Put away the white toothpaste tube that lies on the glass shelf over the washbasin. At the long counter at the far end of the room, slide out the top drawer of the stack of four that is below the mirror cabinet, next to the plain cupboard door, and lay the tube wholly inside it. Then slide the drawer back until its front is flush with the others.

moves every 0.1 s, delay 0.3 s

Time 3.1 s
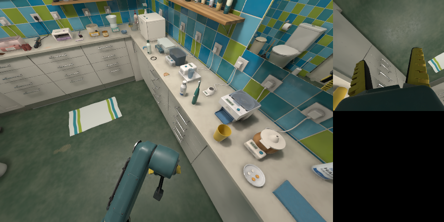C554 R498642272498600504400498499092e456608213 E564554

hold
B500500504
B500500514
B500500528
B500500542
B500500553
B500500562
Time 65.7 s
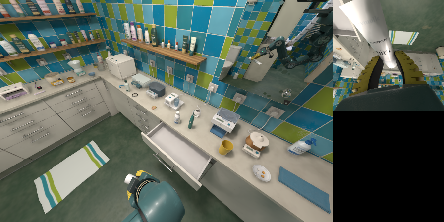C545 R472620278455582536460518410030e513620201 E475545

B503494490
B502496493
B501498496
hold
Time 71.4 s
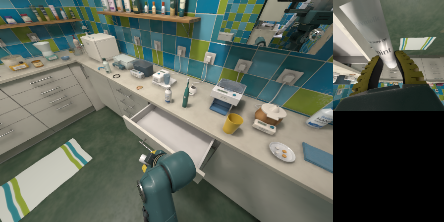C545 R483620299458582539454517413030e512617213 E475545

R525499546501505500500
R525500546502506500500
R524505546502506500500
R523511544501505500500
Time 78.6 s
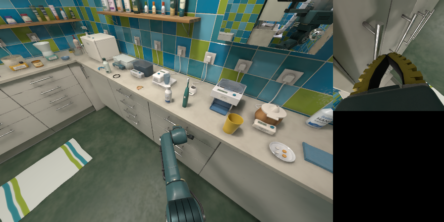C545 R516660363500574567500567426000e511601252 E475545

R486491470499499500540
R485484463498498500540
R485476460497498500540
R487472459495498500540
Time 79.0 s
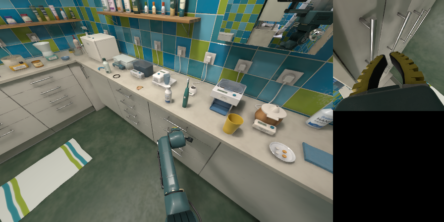C545 R512658356500574567500567426017e510607245 E475545

R488471461495497500534
R489473465495497500500
R491478470495498500500
R494484479497498500500
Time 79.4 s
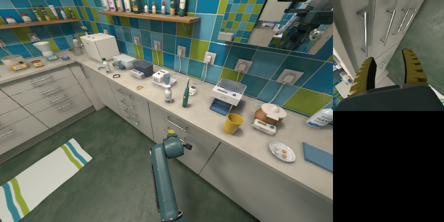C545 R506647338498577563503563423071e510616230 E475545

R496491488498499499500
R498496495
R500498499499500500500
R501500500
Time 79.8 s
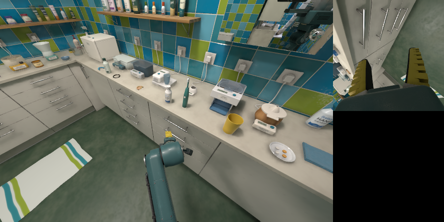C545 R503638327496580560506560420085e510617222 E475545

hold
hold
hold
hold
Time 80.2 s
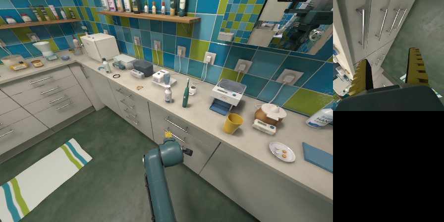C545 R502638326496581559506559419085e510617222 E475545

hold
hold
hold
hold
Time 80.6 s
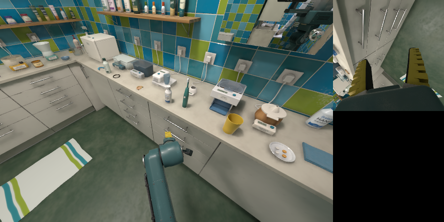C545 R502638326496581559506559419085e510617222 E475545

hold
hold
hold
hold
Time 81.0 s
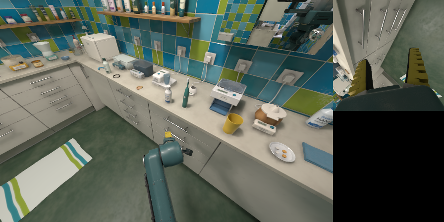C545 R502638326496581559506559419085e510617222 E475545

done
